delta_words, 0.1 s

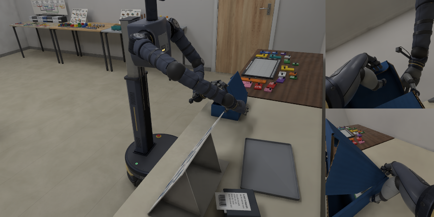R 379 740 1287, -8 78 62, 99 0 13, 86, tips 15 -4 124, 21 97 125, 4 97 125, -13 98 121, -28 98 105. L 315 649 1364, 70 -1 -71, 1 100 0, 35, tips 15 -21 124, 21 -71 125, 4 -71 125, -12 -72 122, -27 -74 109. Base. Camera 1543, -3 48 88, 100 6 0

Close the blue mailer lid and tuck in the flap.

R down 1 close 1t500500500i500500500m500500500r500499500l500500500 L right 2 down 2 tipaway 0 open 1t500501500i500500500m500499500r500506499l500500500 B500500500
